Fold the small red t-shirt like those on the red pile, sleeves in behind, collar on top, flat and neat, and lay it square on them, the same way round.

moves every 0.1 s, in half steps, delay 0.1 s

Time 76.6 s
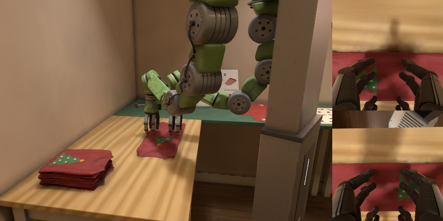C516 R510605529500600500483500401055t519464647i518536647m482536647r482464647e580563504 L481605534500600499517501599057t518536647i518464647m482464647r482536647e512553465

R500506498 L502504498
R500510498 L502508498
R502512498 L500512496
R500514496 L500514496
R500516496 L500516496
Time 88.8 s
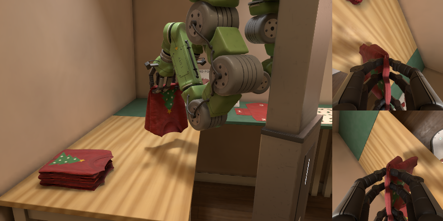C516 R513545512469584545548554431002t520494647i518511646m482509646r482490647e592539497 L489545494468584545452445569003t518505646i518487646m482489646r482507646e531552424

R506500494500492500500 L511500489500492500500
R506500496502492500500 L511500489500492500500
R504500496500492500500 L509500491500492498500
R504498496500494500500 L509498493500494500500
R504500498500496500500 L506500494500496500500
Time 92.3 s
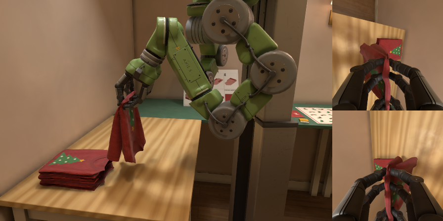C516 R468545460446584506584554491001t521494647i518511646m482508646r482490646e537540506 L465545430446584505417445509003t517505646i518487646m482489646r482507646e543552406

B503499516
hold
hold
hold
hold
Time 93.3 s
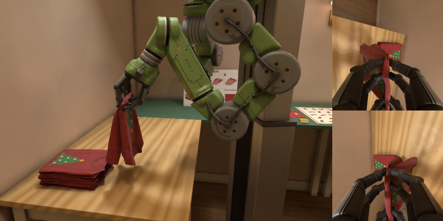C516 R467545456446584503584554495001t521494647i518511646m482508646r482490646e533540505 L465545426445584503416445505003t517505646i518487646m482489646r482507646e545552406

hold
hold
hold
hold
hold
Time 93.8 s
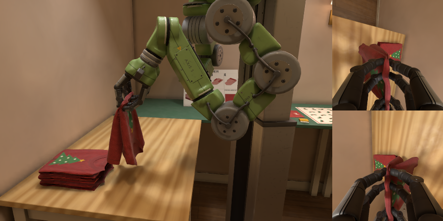C516 R467545456446584503584554495001t521494647i518511646m482508646r482490646e533540505 L466545426445584503416445505003t517505646i518487646m482489646r482507646e545552406

hold
hold
hold
hold
hold
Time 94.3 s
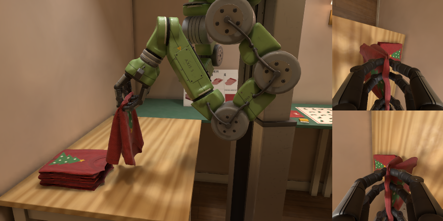C516 R467545456446584503584554495001t521494647i518511646m482508646r482490646e533540505 L466545426445584503416445505003t517505646i518487646m482489646r482507646e545552406

hold
R502500500 L502500500
R502504500 L502504500
R500508500500500498500 L500506500500500498500e504498496
R500510500500500496500 L500508500e506494496
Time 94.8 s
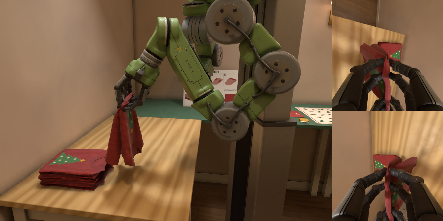C516 R467546456446584503584554495001t521494647i518511646m482508646r482490646e533541505 L466545426446584503416446505003t517505646i518487646m482489646r482507646e545552406

R500512500500500496500 L498514500500500496500e506496496
R498516500500500496500 L498518500500500494500e506498498
R496520500498500494500 L496520500500500494500e504498498
R496522500498500494500 L494522500500500494500e502498500
R494524498500500494500 L492524499500500494500e498500502
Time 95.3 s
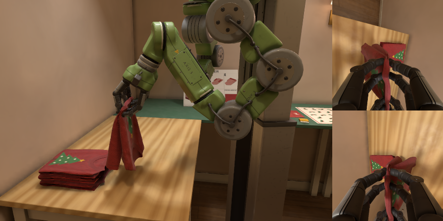C516 R466550456450587503586550494001t521494647i518511646m482508646r482490646e532542504 L465550426450586503414450506003t517505646i518487646m482489646r482507646e546551405

R490524499501500492500 L488524499501502492500e492502503
R486524499499500492500 L484524499499502492500e486500505
R482520501499500492500 L478522498499500492500e484496505
R480518501501500492500 L476518500500500494500
R478512502498500494500 L476512502500500494500
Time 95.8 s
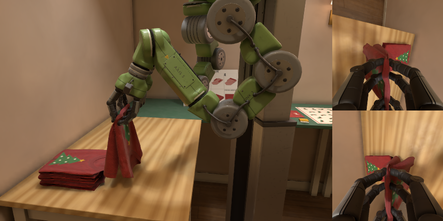C516 R463556456456590503590544493001t521494647i518511646m482509646r482490646e530544502 L460557426456590503410456507003t517505646i518487646m482489646r482507646e544551406

R476506502498500494500 L476506502498500494500
R474502502500500494500 L474502502498500494500
R472502502500500494500 L474500502500500494500
R470502504498500496500 L472500502500500496500
R472500504498500496500 L472500504500500496500
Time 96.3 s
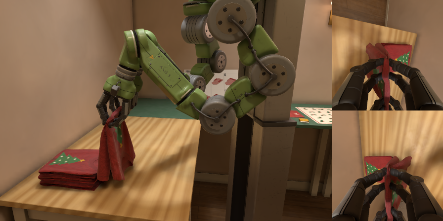C516 R454558456462592503592538493001t521494647i518511646m482509646r482491646e524544498 L452558426462593503408462508003t517505646i518487646m482489646r482507646e534548409

R472500504500500496500 L472500504500500496500
R472500504500498496500 L472500504500498496500
R472500504498498496500 L472500502500498496500
R474500502498500496500 L472500502500500496500r500465476
R474500502500500496500r500536476 L472500504498500496500
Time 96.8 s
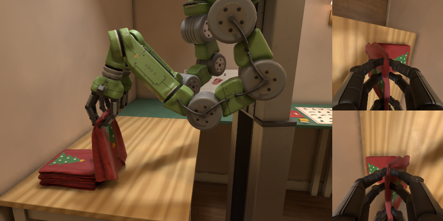C516 R447559457466594503594534493001t521494647i518511646m482509646r482491646e520542495 L445559427466594503406466507003t517505646i518486646m482489646r482507646e527546411

R472500504500500496500 L474500504
R472500504498500496500 L474500504500500498500
R474500502498500496500 L474502502500500496500
R476500502500498496500 L474502502500500496500
R476504504500498496500 L476504502500500494500
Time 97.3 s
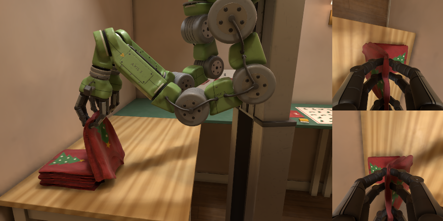C516 R439560457470595502595530492001t521494646i518512646m482509646r482491646e513541492 L437560427470595503405470508003t517505646i518486646m482489646r482507646e519543412

R476506504498500494500 L476506502500500494500
R478510502498500494500 L478510502498500494500
R478514502500500494500 L478514502498500494500
R480518503500500494500 L480516503498498494500
R482516503498500494500 L482516503500498494500
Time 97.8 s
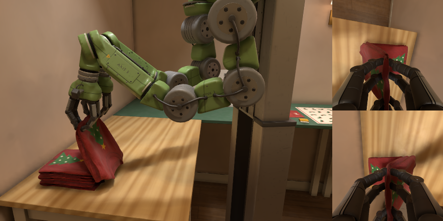C516 R432563458476597502597524492001t521494646i518512646m482509646r482491646e507539490 L430563428476597502403476508003t517505646i518486646m482489646r482507646e511541413

R484514503498500494500 L486514503500500496500
R488512501 L488512501500500496500
R492510501500498498500 L490508501
R494508502500498498500 L494506502500500498500
R496504502498500498500 L496504502
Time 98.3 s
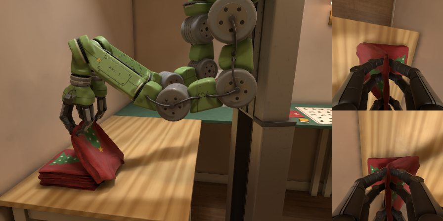C516 R428567458480598502598520493001t521494646i518512646m482509646r482491646e502540489 L426567428480598502402480508003t517505646i518486646m482488647r482507646e506540414

R498500500
hold
L502498500
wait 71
R500500502 L500500500
R500502502500500498500 L500500500500500498500
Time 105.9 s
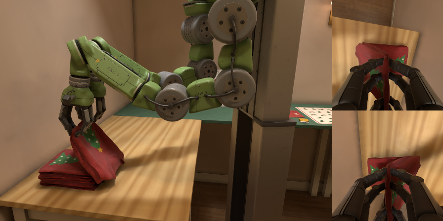C516 R428567458481598501598519492001t521494646i518512646m482509646r482491646e501540489 L425567428481598502402481508003t517505646i518486646m482488647r482507646e505540414

R498502502 L498502500
R494504502500500498500 L494504502498500498500
R490508501500500498500 L490508501498500498500
R488510501500500496500 L488510501500500496500
R486512503500498496500 L486512501500500496500
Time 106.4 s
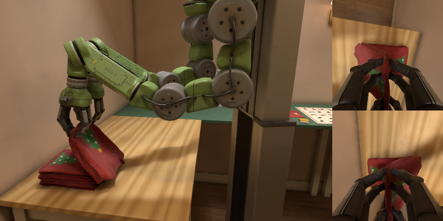C516 R426569458482598501598518492001t521494646i518512646m482509646r482491646e499539489 L423569428483598501402483508003t517505646i518486646m482488647r482507646e503540415

R484514503498498496500 L484514503500500496500
R482516503498500494500 L482516503500498494500
R480516503498500494500 L480516503498498494500
R480516503500500494500 L480516503498500494500
R480518503500500494500 L480516503500500494500
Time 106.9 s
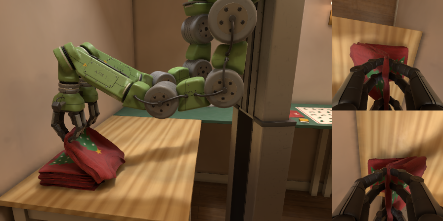C516 R421573459488599501599512492001t520494646i518512646m482509646r482491646e494539488 L418573429488599501401488508003t517505646i518486646m482488647r482507646e497538415

R480518503498500494500 L480516501500500496500
R480518503498500494500 L482518501498500496500
R482516503498500496500e478486498 L482518503498500494500e486500503
R482516503498498496500 L480518503500500494500e470490504
R480516503498498494500 L480516503500500494500e470486504
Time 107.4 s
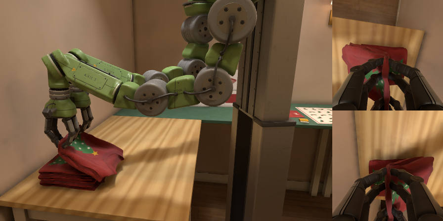C516 R415578459494600501599506492002t520494646i518512646m482509646r482491646e488537487 L413578429494600500401494508003t517505646i518486646m482488647r482507646e490537416

R480518503500500494500 L482518503500500494500
R482518503500500494500 L482518503498500494500
R482518503498500494500 L480518503498498494500
R482518503498500494500 L482518503500498496500
R482518503498500494500 L482518501500500496500
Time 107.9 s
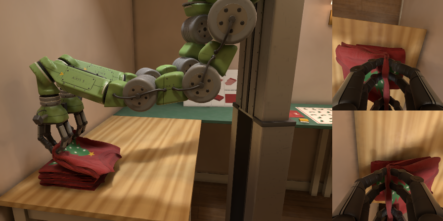C516 R409584460500600500600500492002t520494646i518512646m482509646r482491646e481535486 L407584430500600500400500508003t517505646i518486646m482488647r482506645e482533417

R482518501 L482518501498500494500
R480518501500500496500 L482516503
R482518503500500496500 L482516503500500496500
R484514503498500496500 L484516503500500496500
R488512503 L486514501
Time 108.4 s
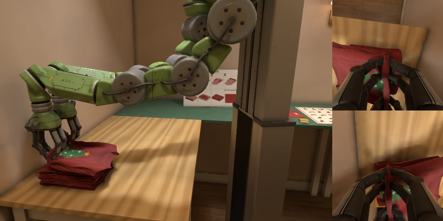C516 R404589460505600500600495492002t520494646i518512646m482509646r482491646e474532485 L401589430505600500400505508003t517505646i518486646m482488647r482506645e475529418

R490510503500500498500 L490510501500500498500
R492508501 L492506501
R494506500 L496504500
R498504500498498500500 L498504500
R500500500 L500502500
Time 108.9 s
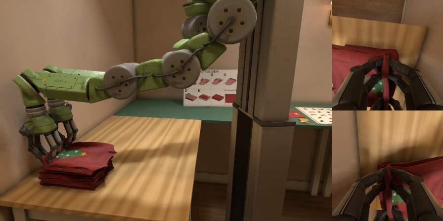C516 R400592460507600500599493492002t520494646i518512646m482509646r482491646e470530485 L398592431508600500401508508003t517505646i518486646m482488647r482506645e470525419

R500498502500500500500
hold
hold
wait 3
R506498502 L506498500
hold
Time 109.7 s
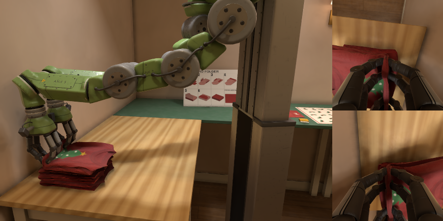C516 R400593461508600499599492492002t520494646i518512646m482509646r482491646e469530485 L397593431507600500401507508003t517505646i518486646m482488647r482506645e469525419

L504498500500500498500
L504498500
R502498500
hold
hold
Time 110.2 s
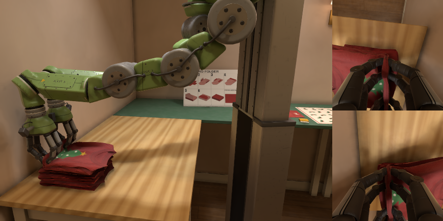C516 R400593461508600499599492492002t520494646i518512646m482509646r482491646e469530485 L398593431508600500401508508003t517505646i518486646m482488647r482506645e469524419

R502498500 L502498500
R500500502
L500498500
R500500502
L502498500500500502500
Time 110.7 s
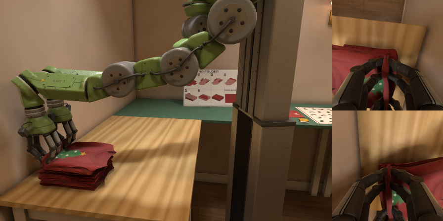C516 R399593461508600499599492492002t520494646i518512646m482509646r482491646e469530485 L397593431508600500401508508003t517505646i518486646m482488647r482506645e469524419

hold
hold
L504498500
Rt498526484i500463477m500464476r500535477 Lt501475484m500538476r500466477
R502498502t498515490i500474485m500475485r500524486 L502498500t501486491i500526486m500527485r500478486
R500496502500500502500t498493498i500498497m500500497r500499497 L500496500500500502500t501508499i500503497m500502496r500503498
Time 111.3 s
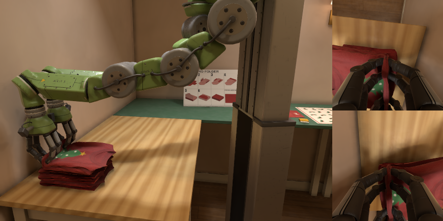C516 R399593461508600499599492492002t520494646i518512646m482509646r482491646e469529485 L397593431507600500401507508003t517505646i518486646m482488647r482506645e469524419

R498496502t498478500i500516500m500518500r500481500 L500494500t501523501i500486500m500484500r500521501
R498496502500500502500t499476501i500521501m500522501r500478501 L500494502t501525501i500482501m500480500r500524501
R500494500500500502500t500479501i500522502m500524501r500477502 L500496500500498502500t501522500i500480502m500478501r500524501
R500494500500500504500t500492501i500510501m500511501r500490501 L500496500500500504500t500508500i500490501m500490501r500511501
R500494500t500499500i500502500m500503500r500497500 L500494500t500501500i500497500m500498500r500502500
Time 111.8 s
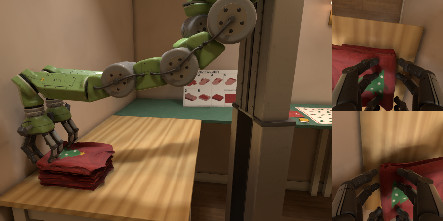C516 R398592461506600499600494492045t519468647i518530646m482531647r482470646e468529485 L396592431506600500400506508045t519532646i518470646m482469646r482531646e469524419

R500496502502500502500t500502500m500498500r500502500 L500494500500500502500t500497500i500501500
R498496502502500502500 L500494500t500498500r500498500
R498496500500500502500t500501500 L500496500500500502500
R498494500500500502500 L500496500502500504500
R500494502500500502500 L500496502
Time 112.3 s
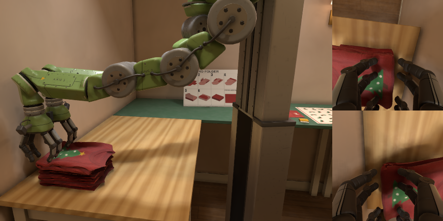C516 R397591461504600500600496492045t519470647i518530646m482531647r482470646e469529485 L394591431504600500400504508044t519530646i518470646m482469646r482530646e469524419

R500494502500500504500 L500494500500500502500
R500494500 L500492500500500502500
R500490500500500504500 L500490500500500504500
R500484500502500504500 L502484500500500504500
R502480502502500504500 L502480500500500504500
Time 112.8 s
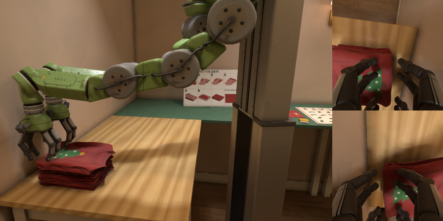C516 R396590461501600500600499492044t519470647i518530646m482531647r482470646e469530485 L393590431501600500400501508044t519530646i518470646m482469646r482530646e469525419

R502478500500500504500 L502478500502500506500
R502478500500500504500 L502476500
R502476500500500506500 L502476500500500504500
R502474500500500506500 L502474500500500506500
R502476500502500504500 L504476500
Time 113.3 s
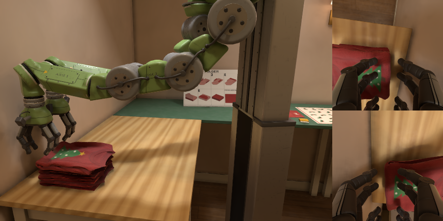C516 R395584461496600500600504492044t519470647i518530646m482531647r482470646e471530485 L393584431496600500400496508044t519530646i518470646m482469646r482530646e471526419

R502476500502500504500 L502478500502500504500
R502480500500500504500 L502478500502500504500
R502482500500500504500 L504482500500500504500
R502484500502500504500 L502484500500500504500
hold
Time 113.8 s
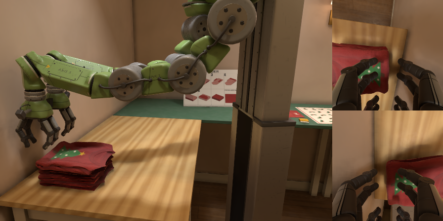C516 R395579461492600500599508492044t519470647i518530646m482531647r482470646e472530485 L393579431492600501401492508044t519530646i518470646m482469646r482530646e473527418

L502496500500500502500
hold
hold
R506496502t500497500i500503500m500502500r500497500 L506496498t500503500i500497500m500497500r500503500
R512494501500500502500t500491500i500508500m500508500r500491500 L512494499t500509500i500491500m500492500r500509500
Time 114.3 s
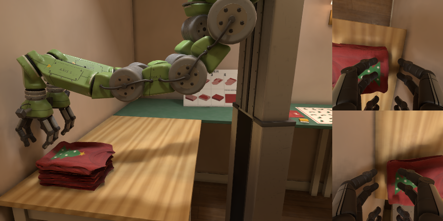C516 R395578461492600501599508492044t519470647i518530646m482531647r482470646e473530485 L393578431491600501401491508044t519530646i518470646m482469646r482530646e474527418

R518492501t500486500i500514500m500514500r500486500 L518492497500500502500t500514500i500486500m500486500r500514500
R524488502500500504500t500483500i500517500m500518500r500482500 L524490496t500517500i500482500m500483500r500517500
R534486502500500504500t500482500i500519500m500519500r500481500 L533486492502500504500t500518500i500481500m500481500r500519500
R540484501502500504500t500482500i500519500m500519500r500481500 L541484491502500504500t500518500i500481500m500481500r500519500
R548482501502500504500t500486500i500516500m500515500r500485500 L547482489500500506500t500515500i500485500m500485500r500515500
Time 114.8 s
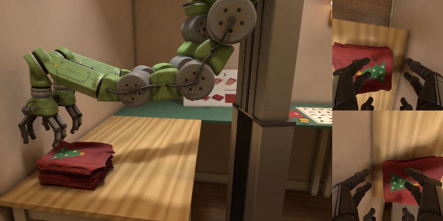C516 R402575462488599501599512492092t519446647i518553647m482553647r482447647e480534486 L400575430488599501401488508092t519554647i518446647m482446647r482554647e481532417

R554480502500500506500t500491500 L553478490500500506500
R562478502500500506500 L561478488502500506500
R566476503502500506500 L563478486502500506500
R566478503502500506500 L565478487500500506500
R566482501502500506500 L565480485500500506500r500501500
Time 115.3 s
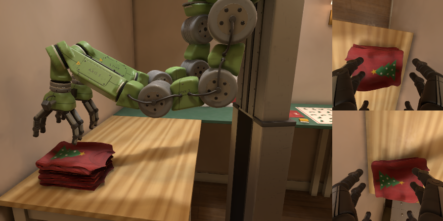C516 R416570462482598501598518492110t519437647i518563647m482562647r482438647e491538489 L413570427482598502402482508110t519563647i518438647m482438647r482562647e493538415

R566484503502500506500 L565484487500500506500
R568486503502500506500 L565486487500500506500
R568488503501500508500 L565488487502500506500
R568490501501500508500 L565490485502500506500
R566492503502500506500 L565492485500500506500
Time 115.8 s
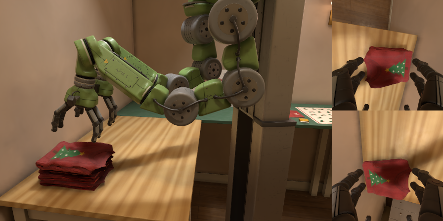C516 R433566463474597502596526492110t519437647i518563647m482562647r482438647e508542493 L430566423475597502404474508110t519564647i518438647m482438647r482563647e511543412

R566494503502500506500 L565494487500500506500
R566498503502500506500 L565498487502500506500
R566498503502500506500 L563500486502500506500e565522488
R562500502502500506500e552502528 L561500486500500506500e561520490
R556502502502500506500 L557502488500500506500
